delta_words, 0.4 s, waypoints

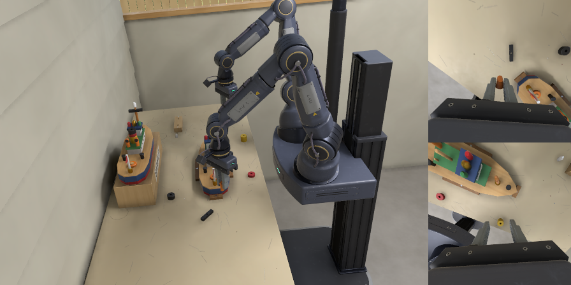R -1 726 1504, 0 100 0, -53 0 85, 44. L -35 781 1041, 0 100 0, -67 0 74, 16. Base. Camera 914, -4 51 86, 100 8 0

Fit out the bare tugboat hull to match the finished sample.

R right 50 down 80 away 30 ccw 23 L left 10 up 20 away 60 cw 31 close 16 B500500500
